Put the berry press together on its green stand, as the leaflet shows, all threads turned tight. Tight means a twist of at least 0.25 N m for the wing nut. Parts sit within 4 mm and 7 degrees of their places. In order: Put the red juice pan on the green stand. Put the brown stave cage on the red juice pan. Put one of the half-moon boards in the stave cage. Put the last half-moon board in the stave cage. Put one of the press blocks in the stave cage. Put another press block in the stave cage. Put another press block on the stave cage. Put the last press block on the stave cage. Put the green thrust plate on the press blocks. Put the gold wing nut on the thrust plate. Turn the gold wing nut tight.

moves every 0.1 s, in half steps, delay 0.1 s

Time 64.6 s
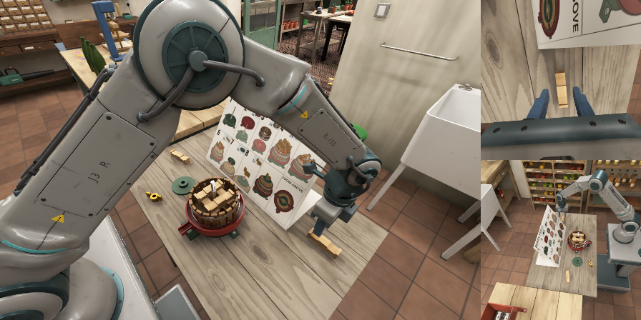C542 R551625324499600500574501567042e483512308

hold
hold
hold
R500518500
R500536500
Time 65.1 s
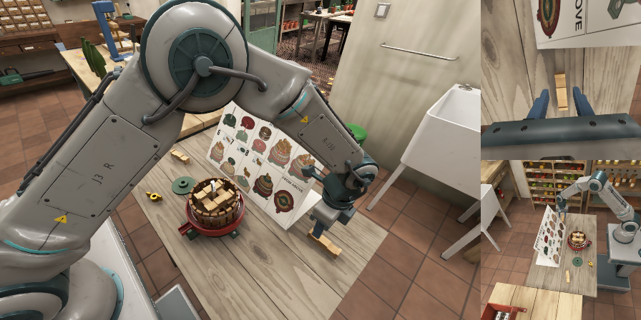C542 R551627324499600500574501568042e484513309

R498546499
R500542500
R500532500
R500522500
R500510500
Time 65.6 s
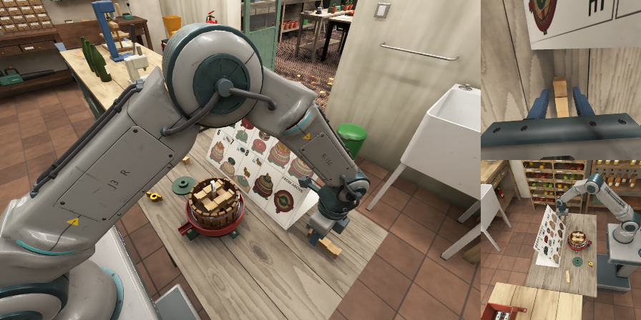C542 R551637324499600500574501568042e488518310

hold
R500500500
R500500500500500500460
R500500500500500500460
R500500500500500500466
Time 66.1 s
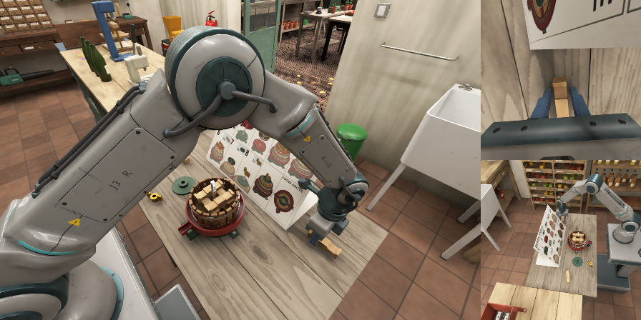C542 R550638324499600500574501568033e489519310

hold
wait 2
R498478499e488488504
R497452500
R490424503
R480410508
